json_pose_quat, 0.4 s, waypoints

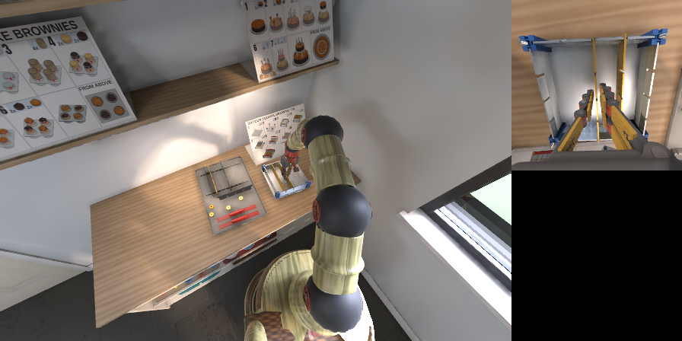R 676 -66 873, 0 0 -100, -27 96 0, 13. Base. Camera 53 184 1866, 56 -5 -83, -9 -100 0
{"arm": {"position": [0.676, -0.066, 0.873], "rotation": [0.000, 0.136, -0.991, -0.001], "gripper": 0.013}, "base": [0.000, 0.000, 0.000]}

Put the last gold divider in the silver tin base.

{"arm": {"position": [0.675, -0.066, 0.878]}}
